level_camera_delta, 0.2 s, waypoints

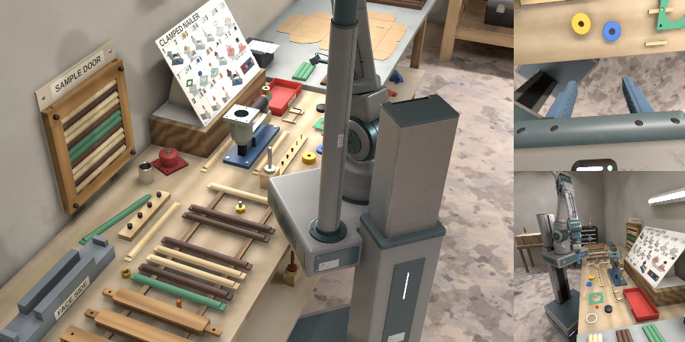R 240 991 1652, 1 100 0, 41 0 91, 62. Base. Camera 1179, 0 59 81, 100 1 0

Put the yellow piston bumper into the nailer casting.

R462540501500481501500 B501500501
